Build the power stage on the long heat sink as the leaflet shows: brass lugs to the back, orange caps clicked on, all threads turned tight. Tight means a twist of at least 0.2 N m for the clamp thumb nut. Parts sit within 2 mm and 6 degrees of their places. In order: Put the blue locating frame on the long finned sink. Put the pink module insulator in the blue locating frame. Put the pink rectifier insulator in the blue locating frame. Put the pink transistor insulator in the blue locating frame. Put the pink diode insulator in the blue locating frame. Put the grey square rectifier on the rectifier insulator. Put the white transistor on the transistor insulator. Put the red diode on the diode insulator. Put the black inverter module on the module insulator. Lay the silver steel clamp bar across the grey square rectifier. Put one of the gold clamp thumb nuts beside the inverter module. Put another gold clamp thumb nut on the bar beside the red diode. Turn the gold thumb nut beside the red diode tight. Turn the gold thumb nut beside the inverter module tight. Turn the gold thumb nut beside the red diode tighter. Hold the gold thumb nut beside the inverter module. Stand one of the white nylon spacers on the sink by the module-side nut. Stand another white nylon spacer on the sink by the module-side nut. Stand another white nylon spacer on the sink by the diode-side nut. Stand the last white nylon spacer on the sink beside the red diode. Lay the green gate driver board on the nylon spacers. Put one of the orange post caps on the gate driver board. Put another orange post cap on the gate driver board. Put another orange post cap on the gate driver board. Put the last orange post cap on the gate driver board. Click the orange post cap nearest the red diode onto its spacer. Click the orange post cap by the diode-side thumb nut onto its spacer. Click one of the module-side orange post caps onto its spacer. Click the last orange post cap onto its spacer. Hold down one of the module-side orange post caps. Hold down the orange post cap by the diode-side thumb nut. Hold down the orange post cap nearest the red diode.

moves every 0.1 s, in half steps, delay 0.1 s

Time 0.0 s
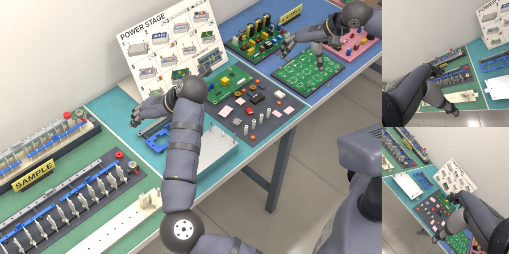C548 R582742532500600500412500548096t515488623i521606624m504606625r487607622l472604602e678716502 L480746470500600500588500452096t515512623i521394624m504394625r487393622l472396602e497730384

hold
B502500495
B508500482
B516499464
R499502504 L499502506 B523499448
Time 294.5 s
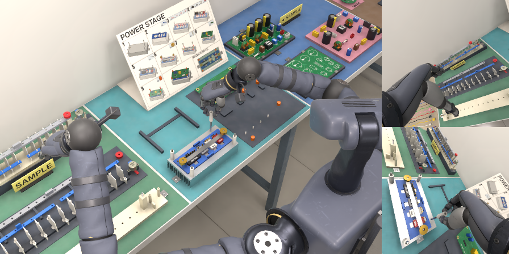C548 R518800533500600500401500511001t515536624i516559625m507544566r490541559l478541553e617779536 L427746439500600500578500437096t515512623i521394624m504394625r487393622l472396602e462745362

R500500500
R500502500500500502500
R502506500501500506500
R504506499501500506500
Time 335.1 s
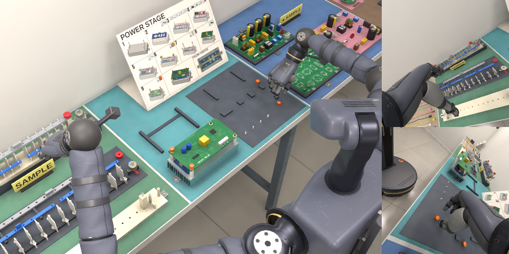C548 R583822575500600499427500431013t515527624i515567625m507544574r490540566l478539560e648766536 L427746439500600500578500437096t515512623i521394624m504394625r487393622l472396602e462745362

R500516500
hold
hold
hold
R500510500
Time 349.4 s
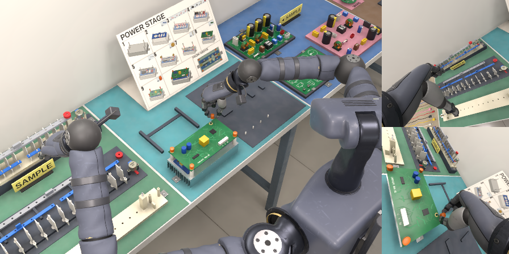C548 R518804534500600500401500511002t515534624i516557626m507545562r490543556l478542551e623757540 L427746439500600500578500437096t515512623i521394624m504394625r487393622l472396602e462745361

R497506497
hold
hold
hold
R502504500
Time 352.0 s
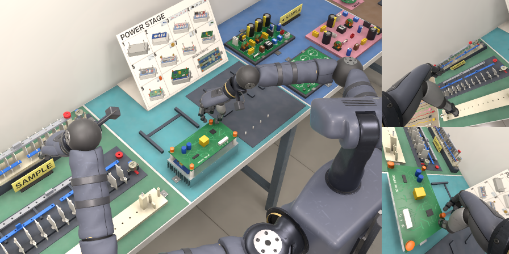C548 R518809533500600500401500511014t515526625i515567626m507543569r490541561l478540556e622759540 L427746439500600500578500437096t515512623i521394624m504394625r487393622l472396602e462745361

R502492500m500500502r500500502l500500502
R502480500t500501500m500499503r500500502
R500466500m499500502
R500462500m499500502r500499501l501500501
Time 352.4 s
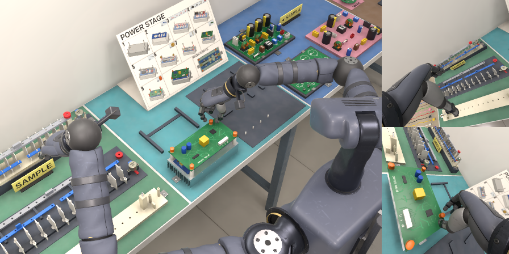C548 R518806533500600500401500511013t515527625i515567626m507543573r490541564l478539558e622758540 L427746439500600500578500437096t515512623i521394624m504394625r487393622l472396602e462745361

R500474498r500499501l501500501
hold
Rr500500501
hold
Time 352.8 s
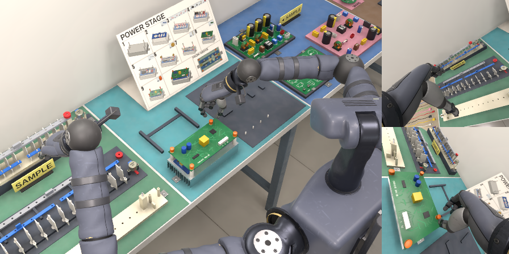C548 R518802532500600500401500511013t515527625i515567626m506543574r490540566l479539559e622757540 L427746439500600500578500437096t515512623i521394624m504394625r487393622l472396602e462745361

hold
Rt515506500i500511501m500500506r500500501
Rt539524492i499538496m499511532r500498515l500498505
Rt550542477i504558485m497553551r497523547l497506529
Rt536556461i510559474m498597529r492574548l487540544
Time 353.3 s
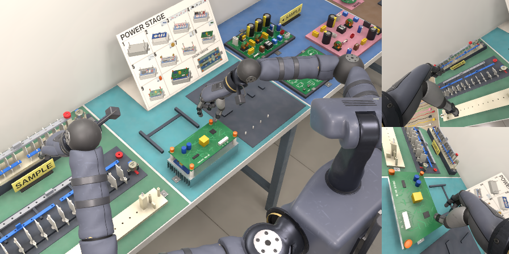C548 R518802532500600500401500511014t542540622i515591625m505546595r490538575l479538563e621757540 L427746439500600500578500437096t515512623i521394624m504394625r487393622l472396602e462745361

Rt503557456i509536479m500597495r493604513l478576525
Rt493536470i508515488l483575497
Rt488516488i504505495m501513491r500528486l495541486
Rt496501501i501482512m500492507r500502498l500509493
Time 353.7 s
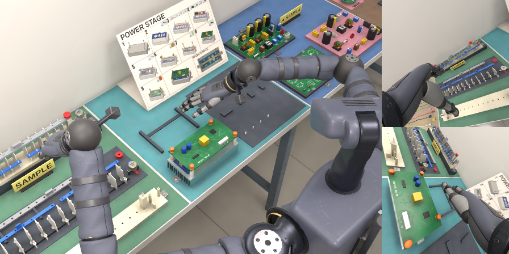C548 R518802532500600500401500511028t561601575i526639601m504649606r483640602l459617591e621757540 L427746439500600500578500437096t515512623i521394624m504394625r487393622l472396602e462745361

Rt499490511i497436516m500449521r501477514l501493505
Rt494479519i495407485m501405497r504426510l508456513
Rt482470522i495426453m501407456r507403472l517425489
Rt476476516i498466451m500444442r506428441l516433460
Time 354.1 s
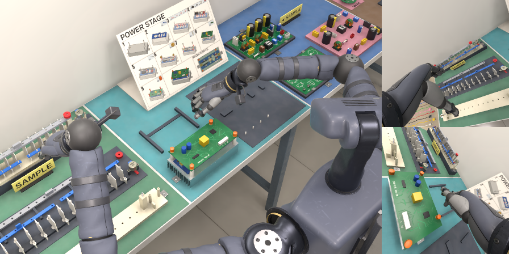C548 R518802532500600500401500511000t556587590i522557605m506571620r485587620l463589604e621757540 L427746439500600500578500437096t515512623i521394624m504394625r487393622l472396602e462745361

Rt482486507l515467454
Rt491495501m500499487l506495474
Rt498496500i500501495m500500493r500500497l501500493
R502498500t500496501m500501495r500500498l500500497
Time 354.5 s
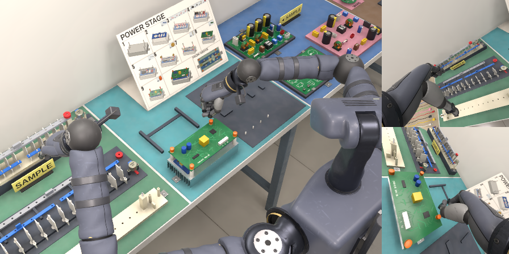C548 R518802532500600500401500511000t535569601i521541566m505539567r490537560l479537558e622757540 L427746439500600500578500437096t515512623i521394624m504394625r487393622l472396602e462745361

R507494496t500497501
R516492490496500501500l500500498
R525506484490500500500
R529524483486502501500l500501499e533510500
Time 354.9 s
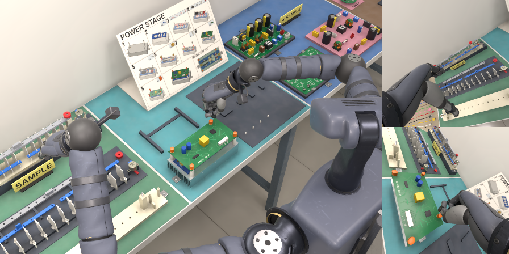C548 R521801530499600497401500511000t535565602i521542564m506540564r490537559l478537556e625757540 L427746439500600500578500437096t515512623i521394624m504394625r487393622l472396602e462745361

R522538489484502502500l500501499e522516499
R511542495486500501500
R504538499490500500500
R502528500
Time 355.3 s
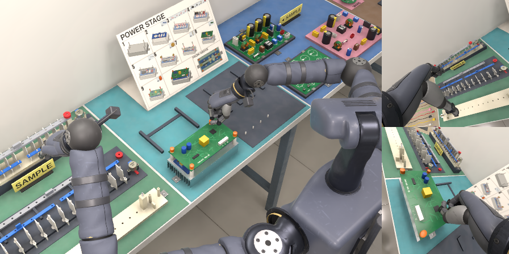C548 R524809528499599487401500511000t535565602i521542564m506540564r490537559l478537555e628761540 L427746439500600500578500437096t515512623i521394624m504394625r487393622l472396602e462745361

R500512500498500500500
hold
hold
hold
R500506500
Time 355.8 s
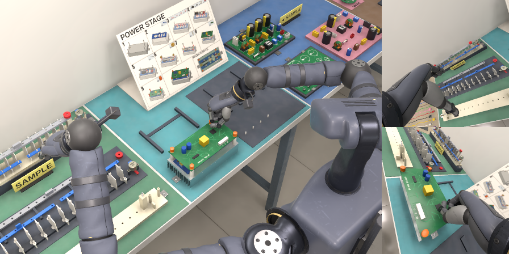C548 R524811528498599486401500511000t535565602i521542564m506540564r490537559l478537555e628762540 L427746439500600500578500437096t515512623i521394624m504394625r487393622l472396602e462745361

R500512500
R500514500
R500510502
R500510500
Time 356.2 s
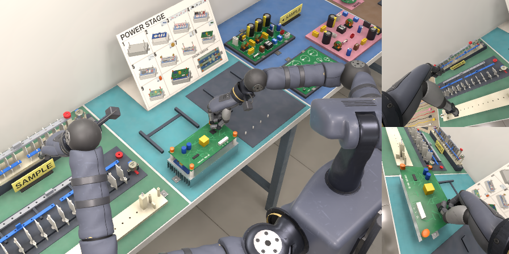C548 R524813528498599486401500511000t535565602i521542564m506540564r490537559l478537555e628763540 L427746439500600500578500437096t515512623i521394624m504394625r487393622l472396602e462745361

R502512500
R502514500
R502520500
R502526500
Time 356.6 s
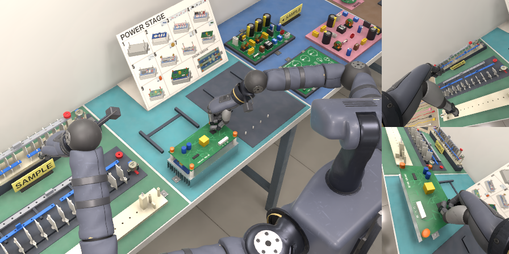C548 R523814529497599487401498511000t535565602i521542564m506539563r490537559l478537555e629764540 L428745439500600500578500437096t515512623i521394624m504394625r487393622l472396602e462745361

R502530500m500501501
R502534500
R504540499
R506544499
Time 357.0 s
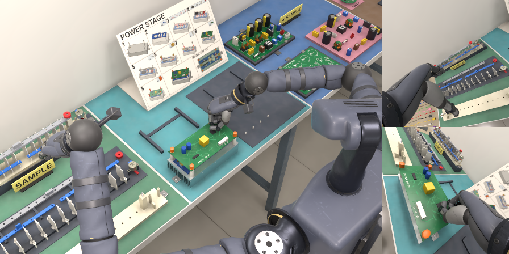C548 R523815529495599488401496511000t535565602i521542564m506539562r490537559l478537555e629764539 L428745439500600500578500437096t515512623i521394624m504394625r487393622l472396602e462745361

R506548499
R506550499m500502503
hold
hold
R508546498m500502504
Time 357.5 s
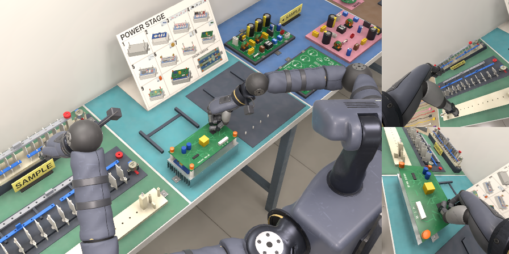C548 R523815529493599489401495511000t535565602i521542564m506539561r490537559l478537555e629765539 L428745439500600500578500437096t515512623i521394624m504394625r487393622l472396602e462745361

R508534498
R506520499m500502505
R504506499m500502505
R502492500m500502505e490486502
R500484500
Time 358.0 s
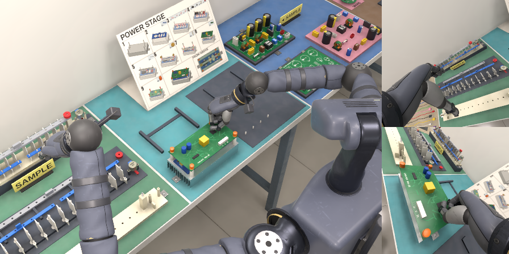C548 R524814529497599487401498511000t535565602i521542564m505541565r490537559l478537555e629763540 L428746439500600500578500437096t515512623i521394624m504394625r487393622l472396602e462745361

R500478500
R500484498m500499498
Rm500498497
R500500500
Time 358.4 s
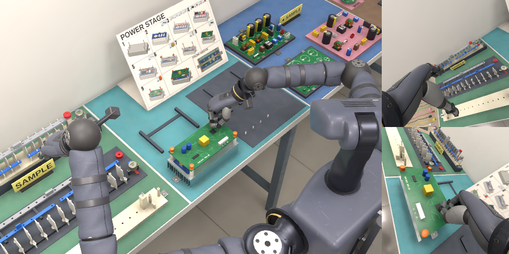C548 R524811528498599487401500511000t535565602i521542564m505541566r490537559l478537555e628762540 L427745439500600500578500437096t515512623i521394624m504394625r487393622l472396602e462745362

Rm500499498
hold
hold
R507490496
